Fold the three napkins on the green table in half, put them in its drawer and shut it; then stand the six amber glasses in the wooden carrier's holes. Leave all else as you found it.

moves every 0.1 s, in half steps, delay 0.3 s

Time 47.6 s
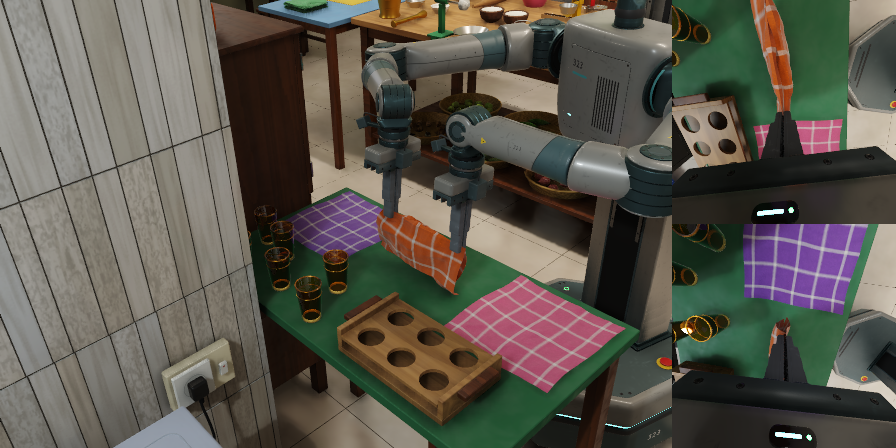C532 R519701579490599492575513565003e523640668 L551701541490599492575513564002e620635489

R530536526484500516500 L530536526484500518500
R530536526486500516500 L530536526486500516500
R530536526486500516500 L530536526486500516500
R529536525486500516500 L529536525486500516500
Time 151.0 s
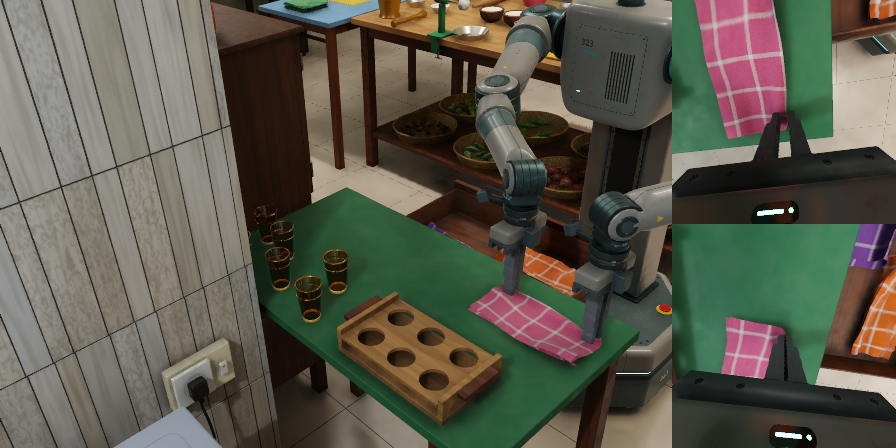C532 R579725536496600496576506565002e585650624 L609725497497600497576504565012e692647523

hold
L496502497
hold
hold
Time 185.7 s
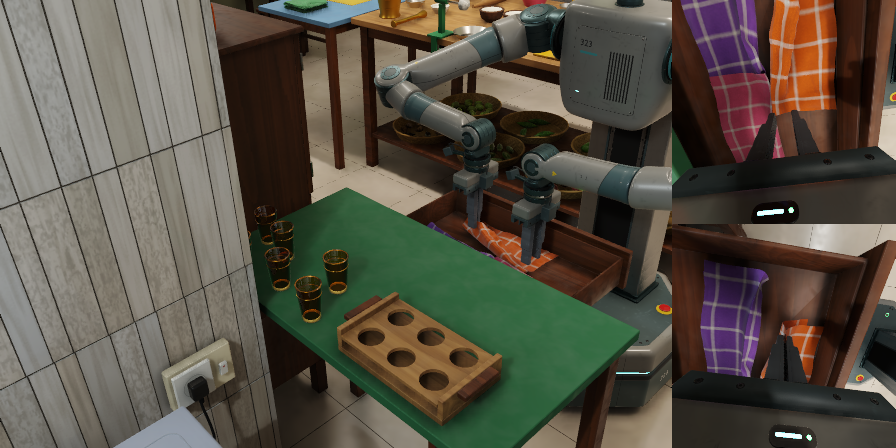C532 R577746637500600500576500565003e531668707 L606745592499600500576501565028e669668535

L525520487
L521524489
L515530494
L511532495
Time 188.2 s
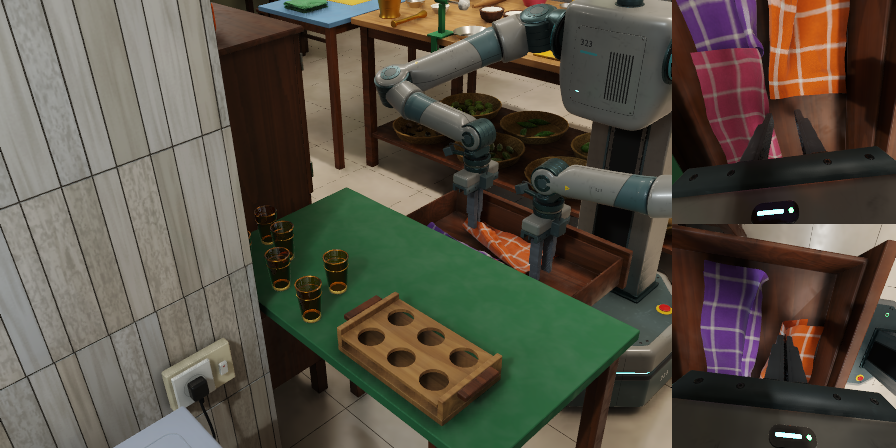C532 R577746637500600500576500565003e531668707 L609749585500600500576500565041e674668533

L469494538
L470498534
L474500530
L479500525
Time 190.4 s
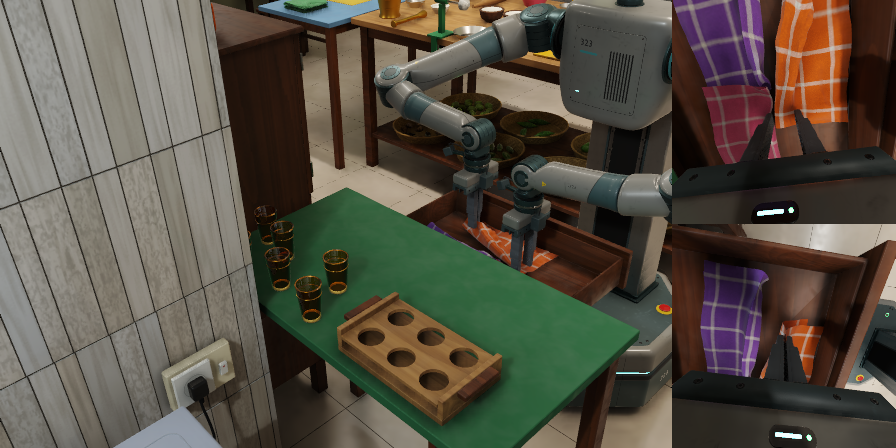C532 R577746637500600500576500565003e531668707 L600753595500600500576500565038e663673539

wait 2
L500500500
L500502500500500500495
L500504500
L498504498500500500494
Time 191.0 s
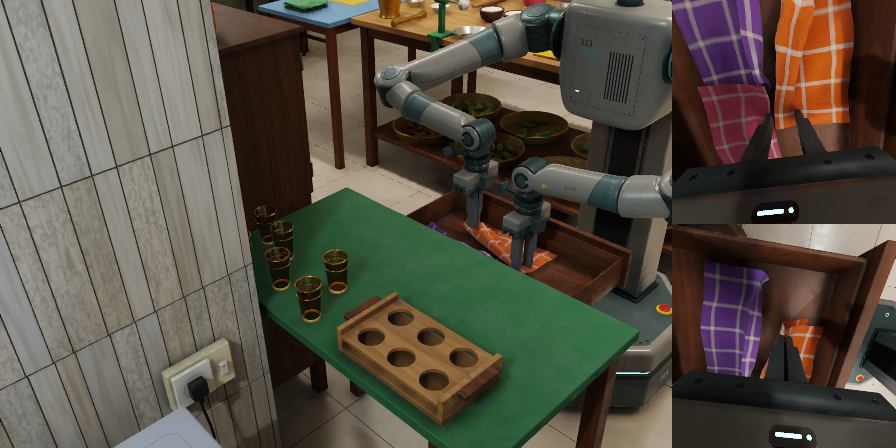C532 R577746637500600500576500565003e531668707 L600754594500600500576500565038e663673539

L498504498
L496504497500500500493
L498504496
L496506497500500500496
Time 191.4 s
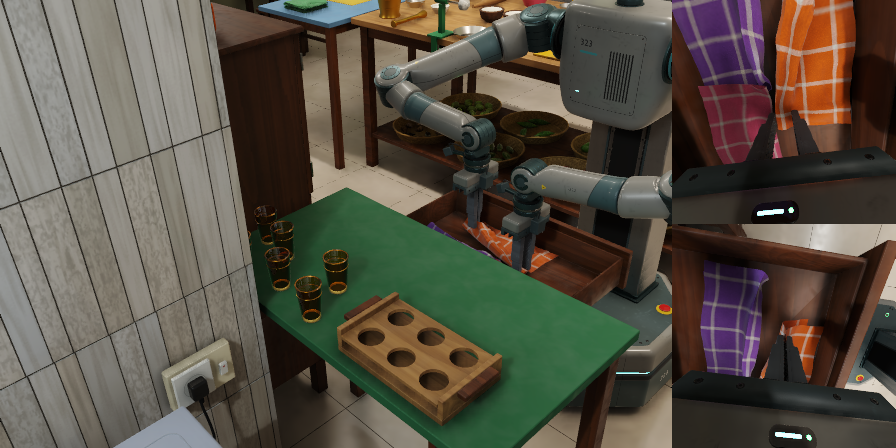C532 R577746637500600500576500565003e531668707 L600755594500600500576500565028e663673539

L496506497
L495504495500500500494
L495502495
L497502494500500502495
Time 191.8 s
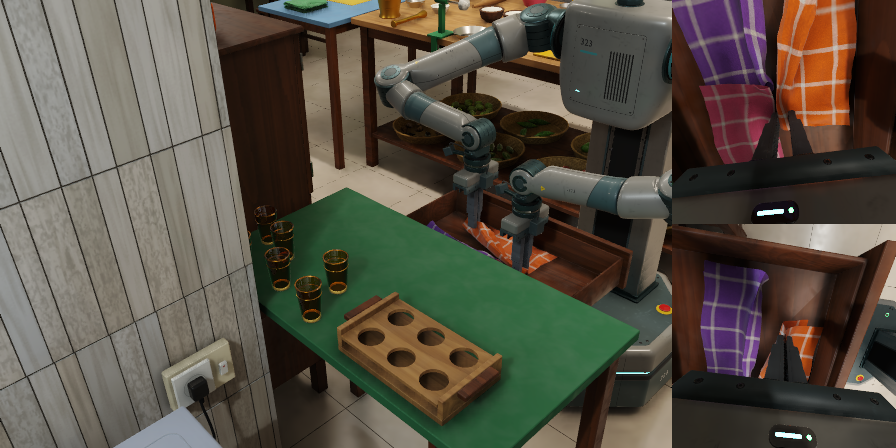C532 R577746637500600500576500565003e531668707 L599755594500600500576500565018e663673540

L497502494
L497502494500500502494
L497504494
L497502494498498500495
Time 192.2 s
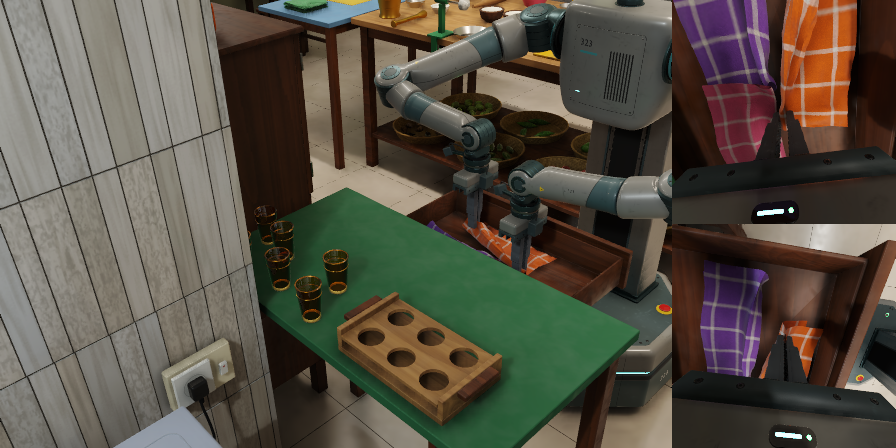C532 R577746637500600500576500565003e531668707 L598755593500600501576500565010e663673539

L498502496498498500495
L500504498498500500495
hold
hold
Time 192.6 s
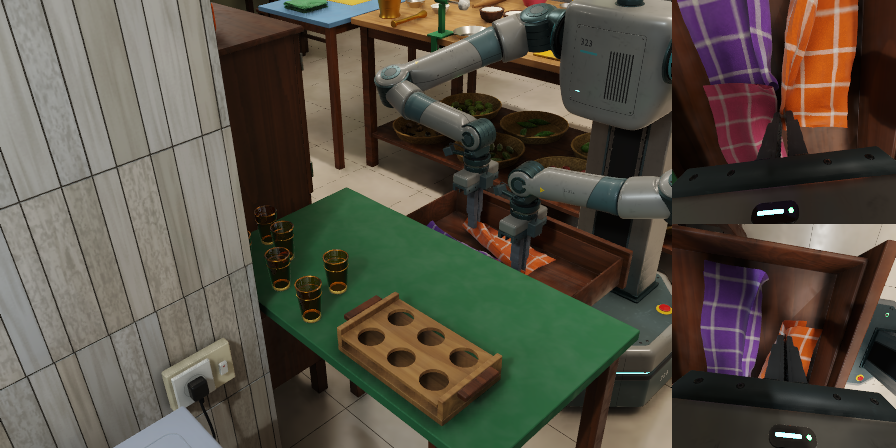C532 R577746637500600500576500565003e531668707 L597755592500600501576500565009e663673540

L502502498
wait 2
R500494500 L502494500
R498488500 L504486501
R496480499 L506472503
R494474499500502502500 L509460505
R492470497 L509450507
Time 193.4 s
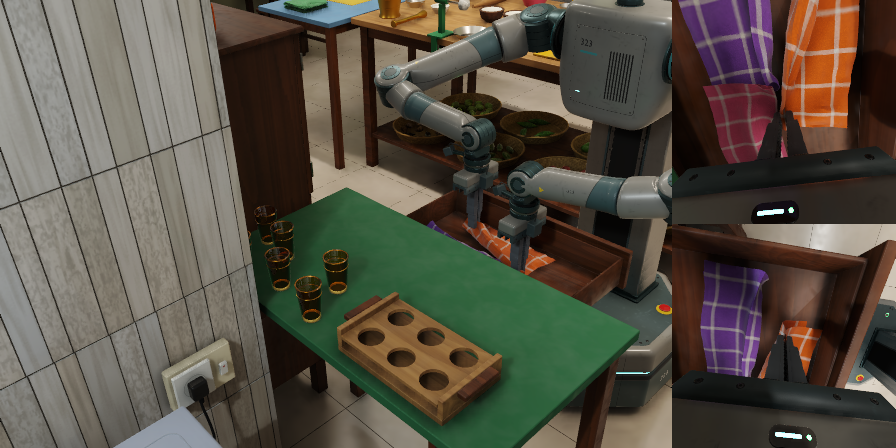C532 R577746637500600500576500565003e530668707 L597755592499600500576500565009e663673539

R491466495 L511446507500498498500
R489462493 L509442505
R491460493 L507442505
R489458491497500504500 L506442503495500505500
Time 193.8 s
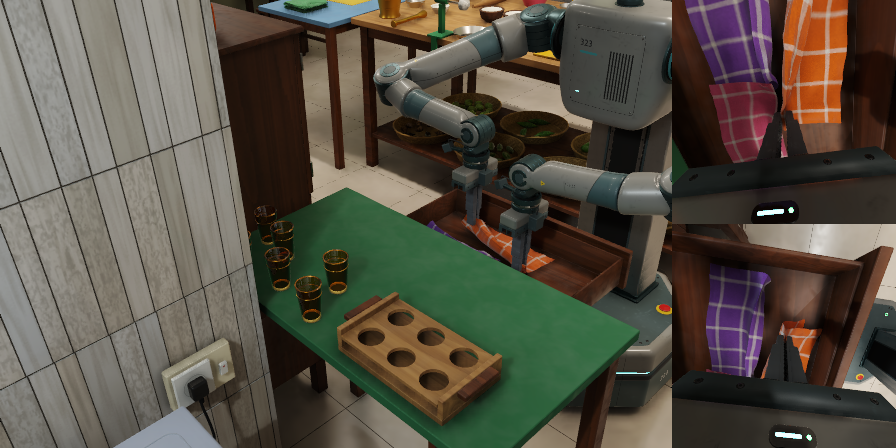C532 R575742636500600500576500565003e530666707 L598748593499600500576500565009e663670538

R487458490491500511500 L504442501491500511500
R484456488488500516500 L504440499488500516500
R484454488486500518500 L502440500486500516500
R484452486486500518500 L502440498486500516500
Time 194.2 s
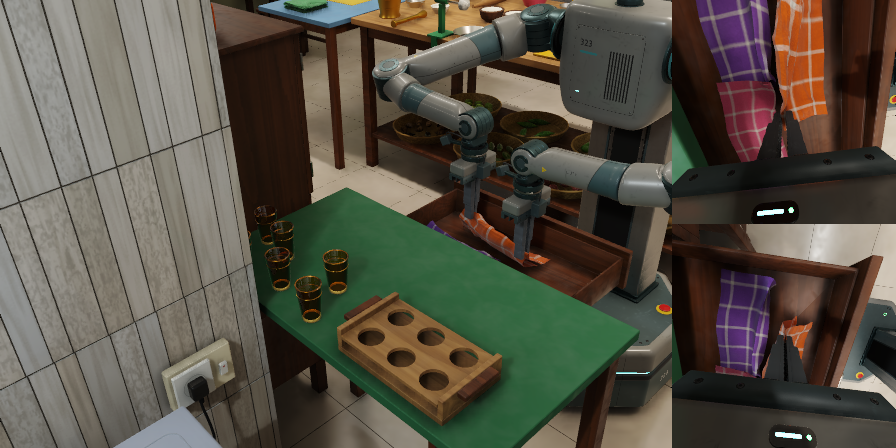C532 R574736635499600499576502564003e529662707 L599740593499600499576502565009e662665537

R484450486484500518500 L500440498484500516500
R484450486484500518500 L502440498484500516500
R482448484484500518500e494468499 L499440496484500518500
R484450486486500516500 L501446496486500516500
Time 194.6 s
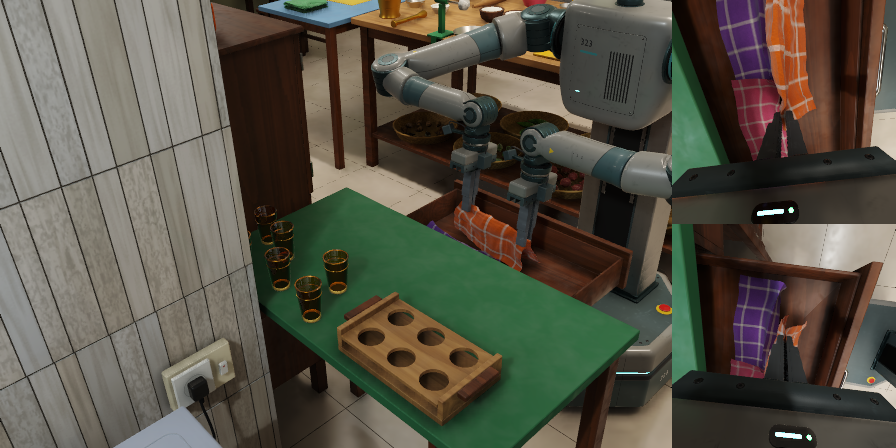C532 R571729633489599492576513564003e528658707 L599731593490599491575513565009e662660536

R486456488490500513500 L501452496488500514500
R491464489491500511500 L501462496491500511500
R493472493493500509500 L500470498493500507500e494476499
hold
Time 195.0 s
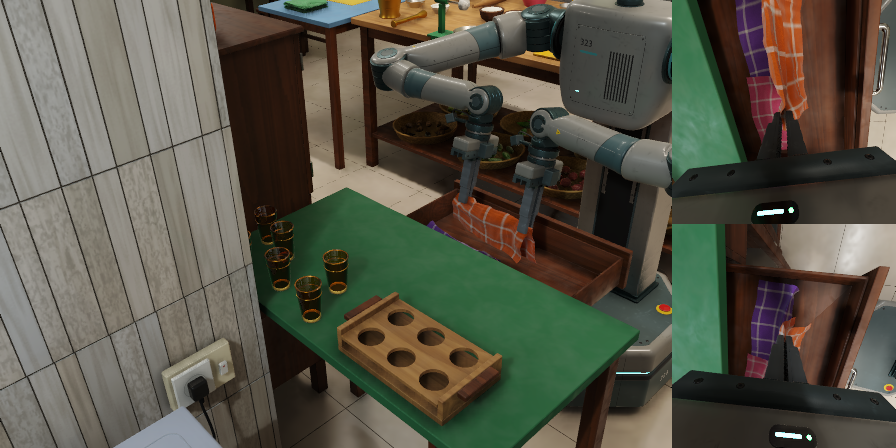C532 R568721631480596483574526562003e527654707 L599721592480596482573527563009e661655535

hold
hold
hold
hold
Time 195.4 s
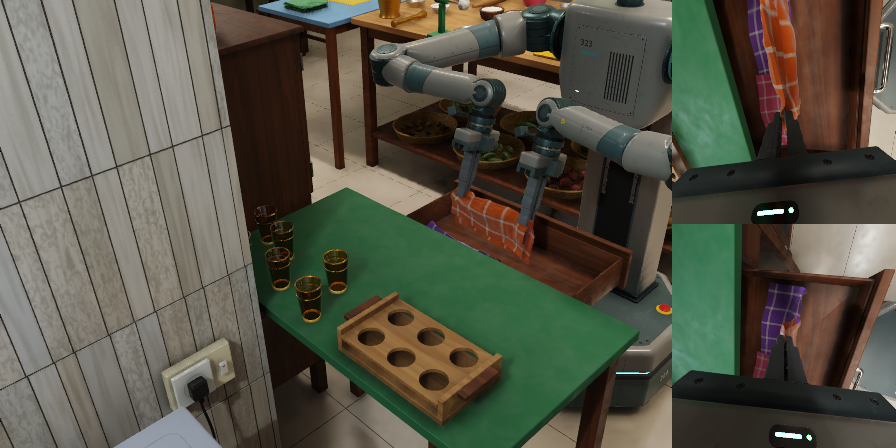C532 R567717630476595480573531561003e527652706 L599718592477595480572531562009e661652535

hold
hold
hold
hold
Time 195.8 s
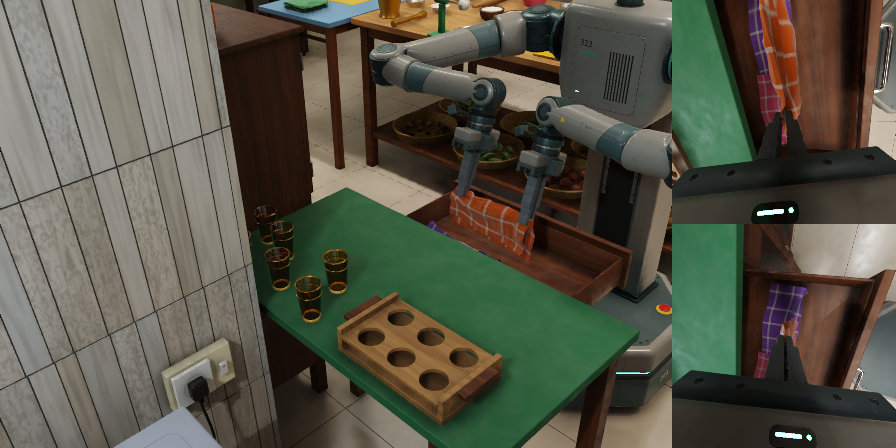C532 R567717630476595480573531561003e527652706 L599718592477595480572531562009e660652535

R498500496 L498498498502500500500
R493500493502500498500 L493500493504500498500
R486504488505500495500 L488504487505500495500
R482508482507500491500 L484508484507502493500
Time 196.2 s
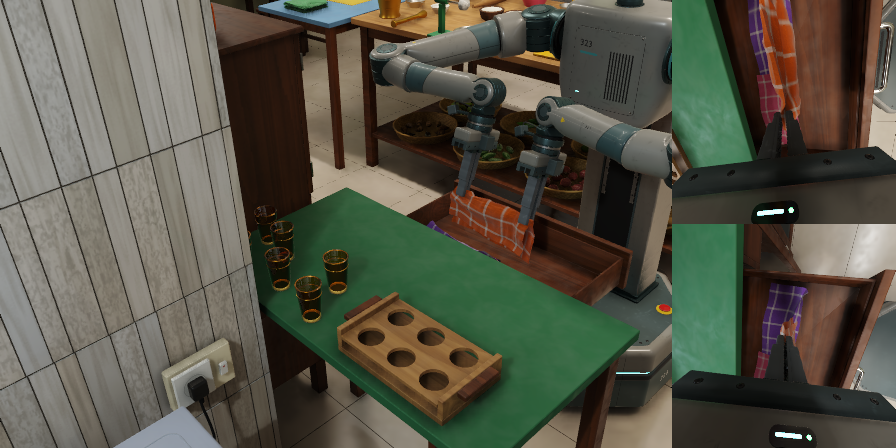C532 R567717630476595480573531561003e527652706 L599718592477595480572531562009e660652535

R480516482509498489500 L482516482509502491500
R482524484508498487500 L484522484511502489500
R489532491509498489500 L491532489509500491500
R496538497507500491500 L496538497507500491500
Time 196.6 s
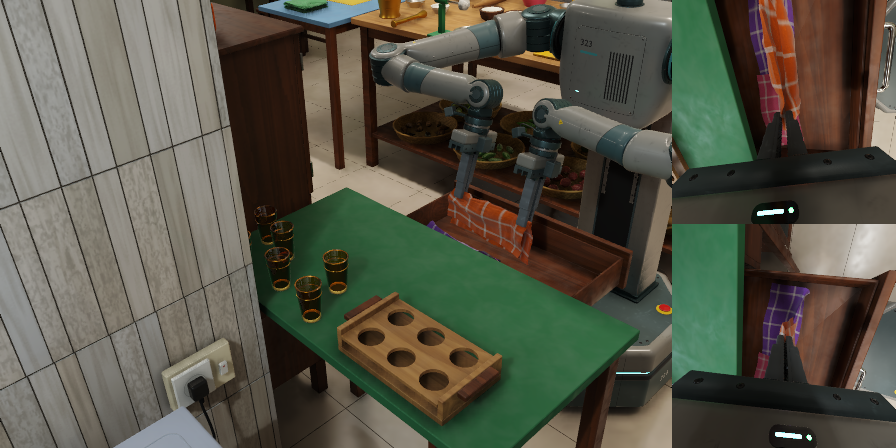C532 R564718628479596483573527562003e527652706 L597719590480596483573527563009e662652534

R502540502505500493500 L502542502505500493500
R507540505503500496500 L509540505505500495500
R516538512503500496500 L516536512
R520534518 L522534517504500498500
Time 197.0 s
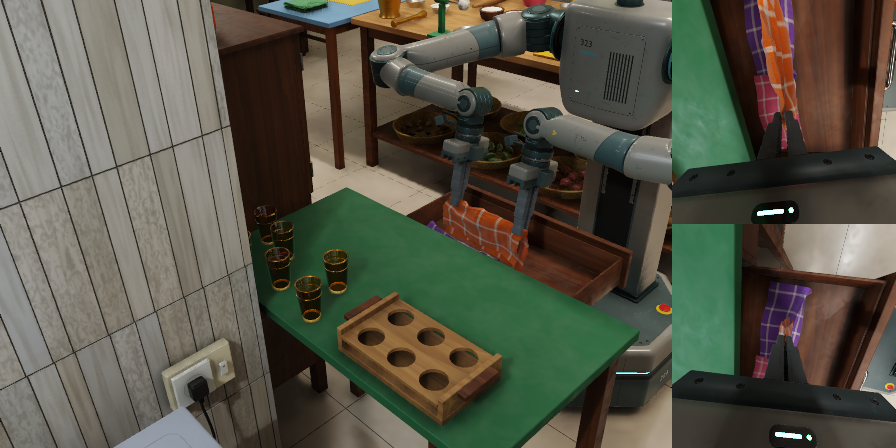C532 R562725626486598488575519564003e528655706 L595725588486598488575519564009e662655535

R527530523 L527530521
R529526525502500498500 L529528525502500498500
R530524526504500498500 L532526526502500498500
R530524526 L532524526502500498500
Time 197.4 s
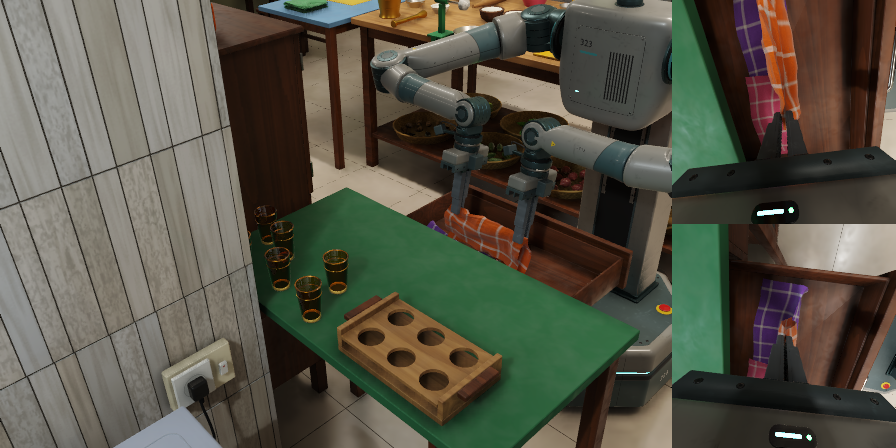C532 R565731628488599489575516564003e528659707 L597730591487599490575516564009e663659535

R532526526504500498500 L532524526501500496500
R532526526 L531526524503500496500
R529526525503500496500 L529526525
R529528525e504516503 L529528525504500498500
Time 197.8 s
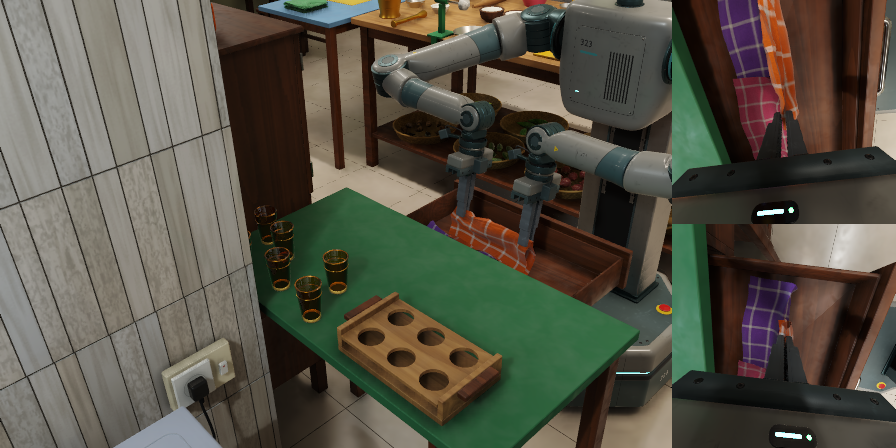C532 R569735632489599491575514564003e529662708 L602735594488599491575515564009e664663536

R529528525503500496500 L529528525504500498500
R527530525 L527530523503500496500
R527532523503500496500 L527530523
R527532523 L527532523503500496500
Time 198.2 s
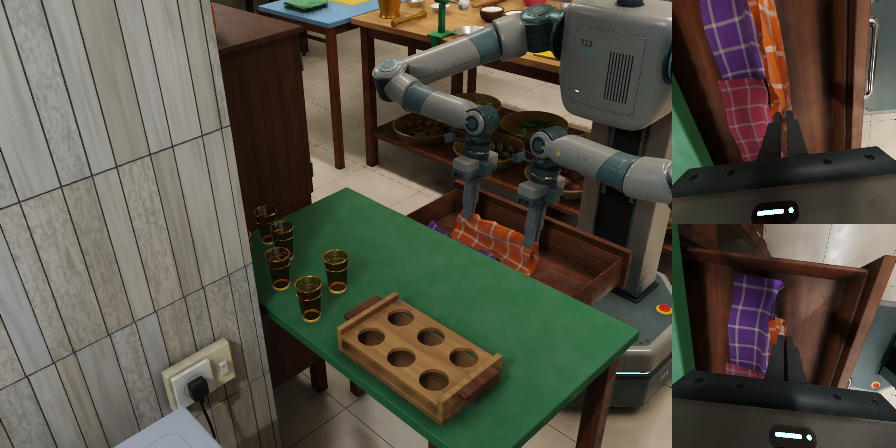C532 R573739635491599492575512565003e529665708 L606739598490599492576513564009e664667536

R525532521503500496500 L527534523
R525532521 L525534521503500496500
R525534521503500496500 L525534521
R525534521504500498500 L523534519503500496500
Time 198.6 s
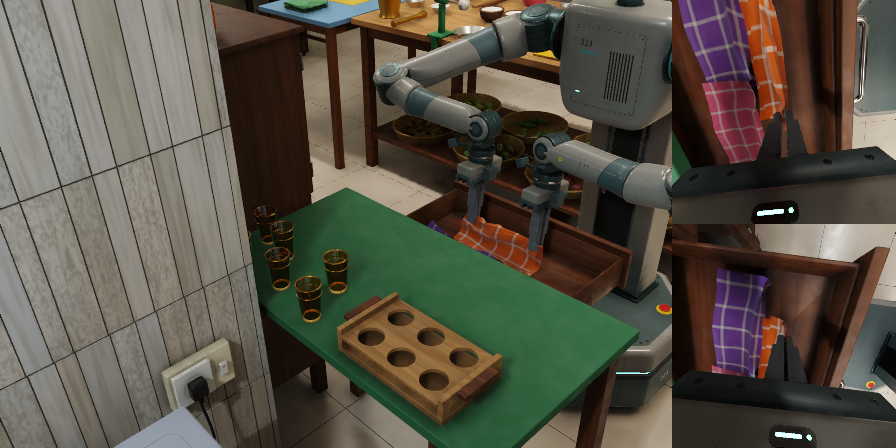C532 R577744639493600494576510565003e530668709 L610744601492600494576510565009e665671537

R522532517504500498500 L520532518
R518528516 L518528516
R514522512502500498500 L516522512502500498500
R509516509 L511516509
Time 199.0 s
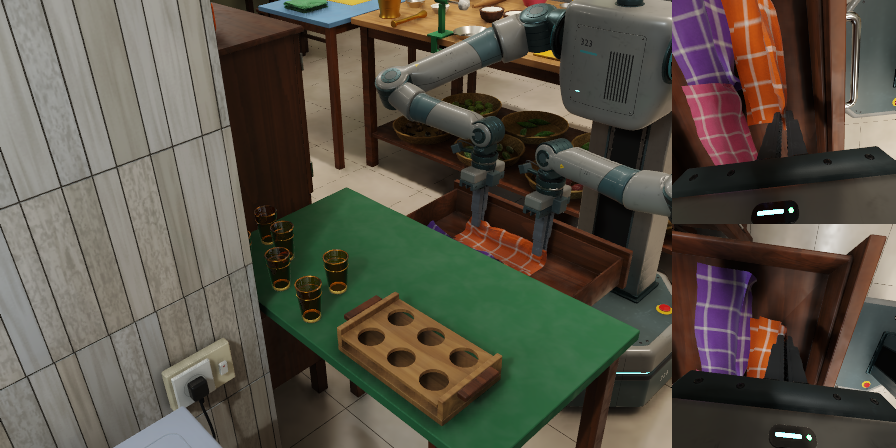C532 R581749642495600495576507565003e532673710 L613749604495600495576507565009e666675539

R507512507
hold
hold
hold
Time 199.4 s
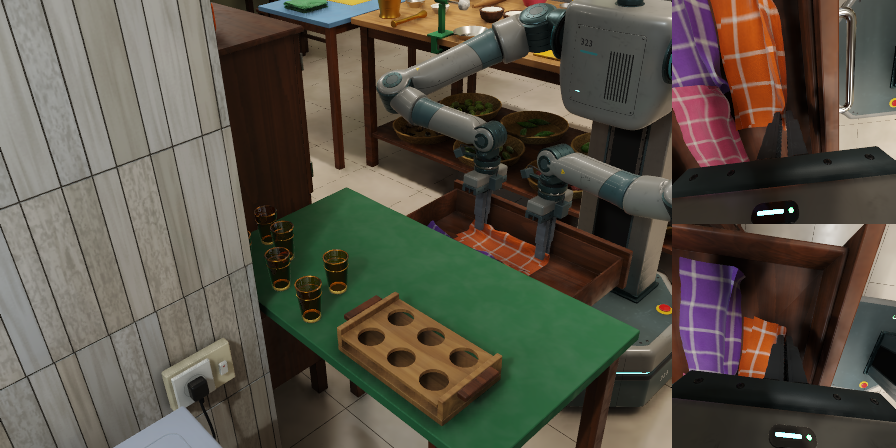C532 R583752644496600496576506565003e532674711 L616753606496600496576506565009e667678539

hold
R498502502502500500510 L500498500500500500510
R498500500502500500519 L500496500500500500517
R498498498 L498494498
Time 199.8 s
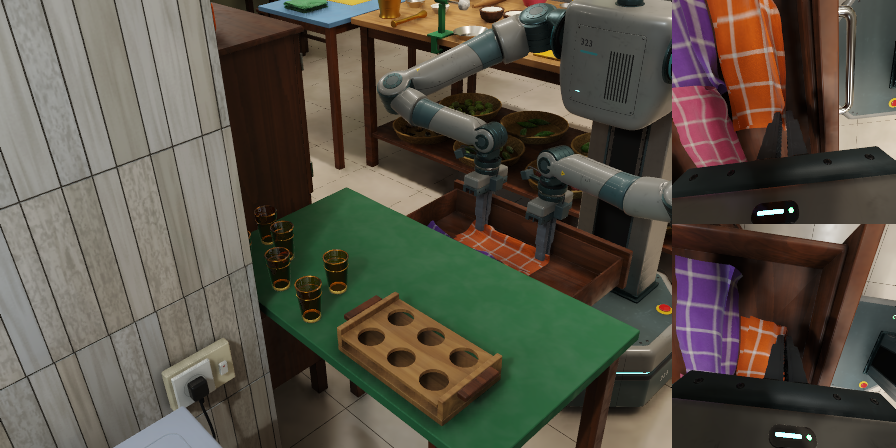C532 R584753644496600496576506565003e532675711 L616754606496600496576506565009e667678539

R498492498 L498492498
R498486498 L500488498
R500480500 L500482500
R500470500 L500470500
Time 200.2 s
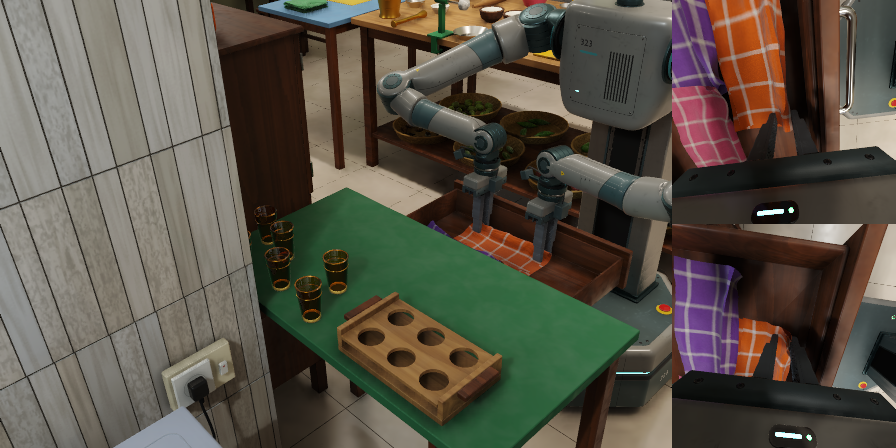C532 R583753644496600497576505565022e532675710 L615753606496600496576505565026e666677539

R502460500 L500458500e493470491
R502446500 L502446500
R502436500 L502436500
R502424500e487454490 L502424502
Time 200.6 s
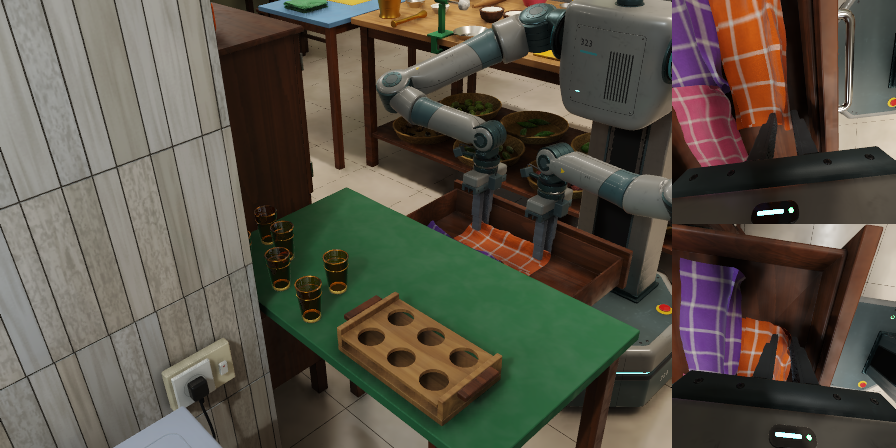C532 R583750644496600497576505565022e532673710 L615750606496600496576505565026e666675539

R502416500e485448490 L502416502
R500416500e487446490 L502418502
R500426500e489452491 L502426500
R500442502 L502442500
